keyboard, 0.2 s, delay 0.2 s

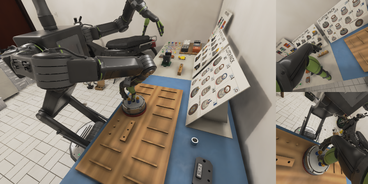R -74 404 489, 1 100 0, -82 1 57, 23, tips 14 28 124, 24 65 125, 7 66 125, -10 40 66, -21 39 59. L 80 189 864, 0 100 0, -97 0 24, 96, tips 15 12 123, 21 -106 124, 4 -106 125, -13 -107 122, -28 -104 102. Base. Camera 505, -4 60 80, 100 7 0

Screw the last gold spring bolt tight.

R> q25
